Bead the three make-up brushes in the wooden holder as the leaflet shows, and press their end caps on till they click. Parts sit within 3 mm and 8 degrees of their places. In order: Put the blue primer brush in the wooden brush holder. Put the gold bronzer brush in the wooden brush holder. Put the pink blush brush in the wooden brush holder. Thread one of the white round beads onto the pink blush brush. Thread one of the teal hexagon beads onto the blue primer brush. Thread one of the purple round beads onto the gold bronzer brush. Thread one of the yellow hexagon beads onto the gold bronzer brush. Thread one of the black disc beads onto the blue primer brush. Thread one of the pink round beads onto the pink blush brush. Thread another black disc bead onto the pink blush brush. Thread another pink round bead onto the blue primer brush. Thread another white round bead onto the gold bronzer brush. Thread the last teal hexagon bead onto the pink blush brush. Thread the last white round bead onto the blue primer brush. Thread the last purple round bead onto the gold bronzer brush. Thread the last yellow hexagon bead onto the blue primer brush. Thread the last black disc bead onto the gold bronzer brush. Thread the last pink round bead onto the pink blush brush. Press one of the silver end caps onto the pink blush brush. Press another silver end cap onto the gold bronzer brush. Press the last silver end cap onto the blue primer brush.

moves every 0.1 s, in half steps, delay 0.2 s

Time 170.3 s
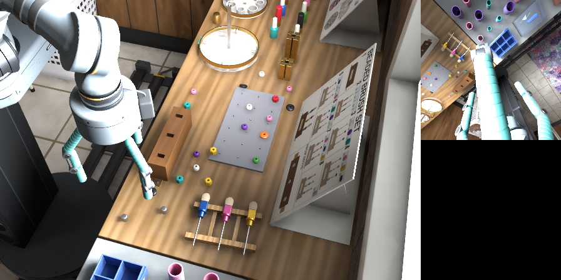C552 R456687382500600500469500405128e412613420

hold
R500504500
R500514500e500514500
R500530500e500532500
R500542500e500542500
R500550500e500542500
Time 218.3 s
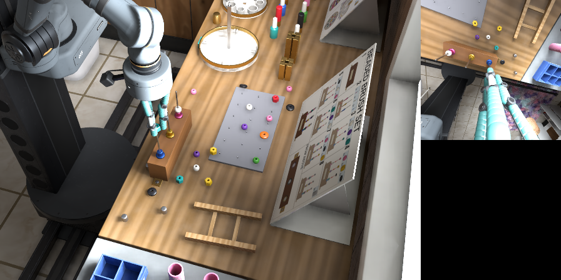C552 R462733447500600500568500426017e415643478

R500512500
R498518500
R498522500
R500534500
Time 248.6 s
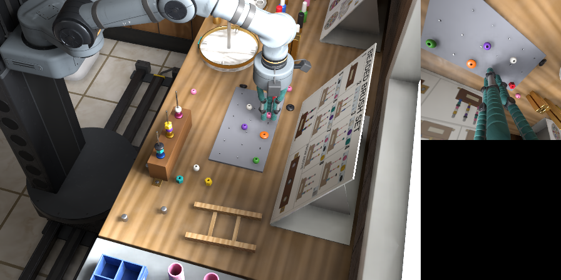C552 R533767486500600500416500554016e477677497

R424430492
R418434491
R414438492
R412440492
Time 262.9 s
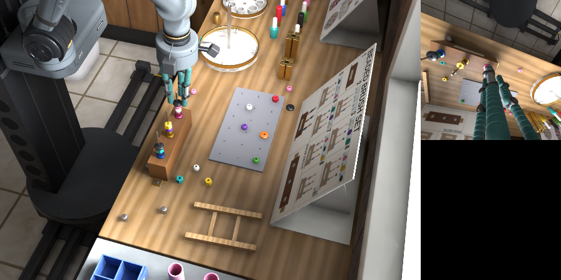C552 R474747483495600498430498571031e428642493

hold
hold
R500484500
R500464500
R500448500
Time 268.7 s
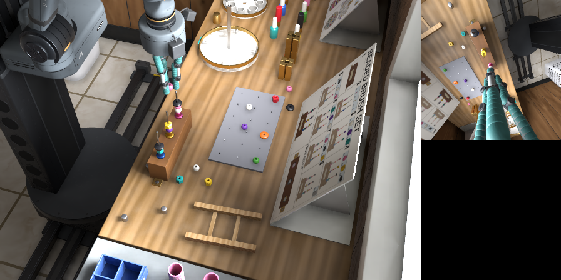C552 R467724465500600500400500496016e415638489

R476526419
R486544442
R494544468
R498534489
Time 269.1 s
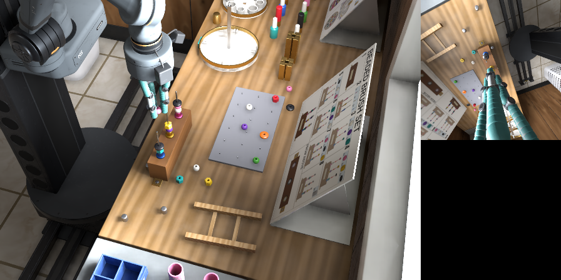C552 R463728448500600500400500496016e415641479

R498520498
hold
hold
hold
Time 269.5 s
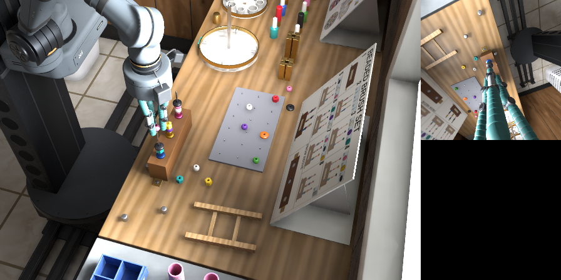C552 R462733446500600500400500496016e416642478

R500506502
R500514502
R500518502
R500520500
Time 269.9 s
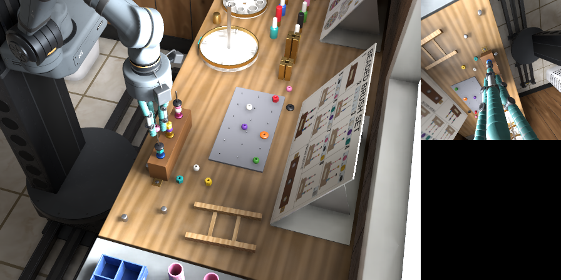C552 R462735447500600500400500496016e416642478

R500532500
R500546500
R502548500
R500542500
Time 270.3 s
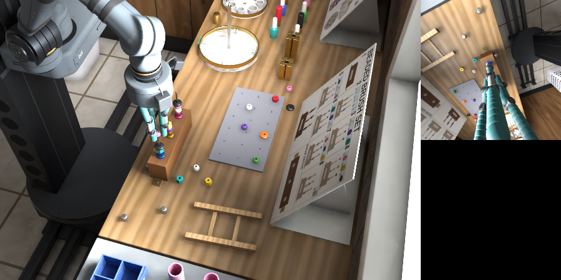C552 R462742447500600500400500496016e418644477

R500526500
R500512500500500498509
R500502500
hold
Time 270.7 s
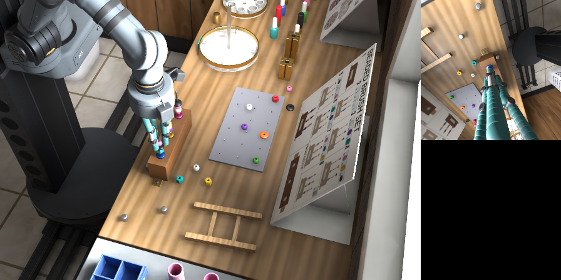C552 R462748447500600500400500496017e420645475

hold
R500500500
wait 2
R500484500
R500466500
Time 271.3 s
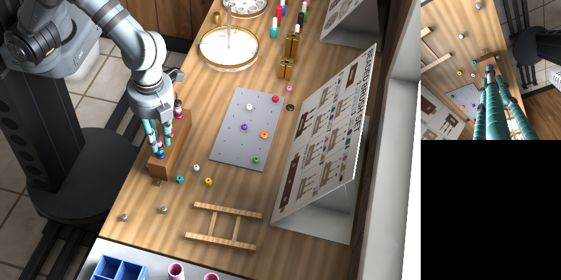C552 R462748447500600500400500496025e419645475

R500444500
R502432500
R512444501
R527468499
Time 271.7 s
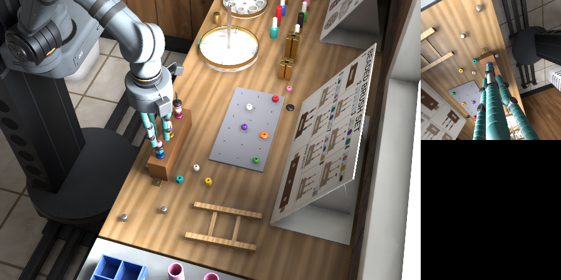C552 R462739447501600500400501496025e416642478

R545504499
R559536500
R562562499
R558578498
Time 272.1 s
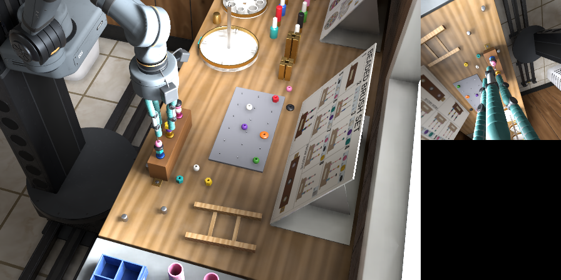C552 R471736447500600500400500496025e424645477

R549586500e553546480
R541590500
R527590499
R516582499
